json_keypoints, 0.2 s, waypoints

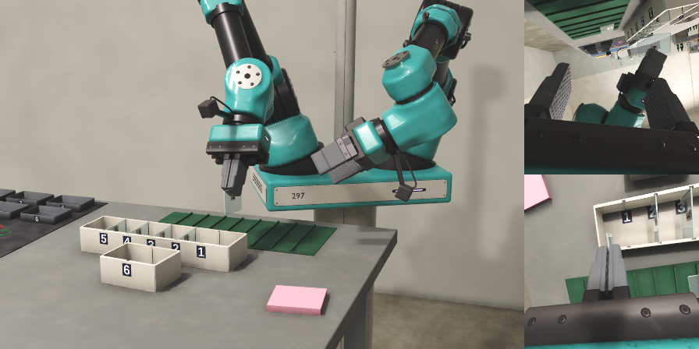R 729 -400 116, 55 -24 -80, -51 -86 -9, 1. L 700 -227 133, -24 -83 -51, 80 -47 38, 84. Camera 1993 -559 445, -96 16 -24, 17 99 0
{"right": {"points": [663.0, -370.4, 212.1, 734.3, -391.0, 117.2, 723.9, -408.6, 115.4]}, "left": {"points": [728.4, -127.7, 194.5, 741.1, -251.1, 153.2, 658.3, -202.5, 113.3]}}

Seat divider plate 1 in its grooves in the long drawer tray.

{"right": {"points": [712.7, -405.1, 202.7, 769.8, -428.6, 99.3, 759.1, -445.5, 99.2]}, "left": {"points": [743.6, -96.7, 193.4, 761.3, -219.5, 152.3, 676.7, -174.4, 112.3]}}
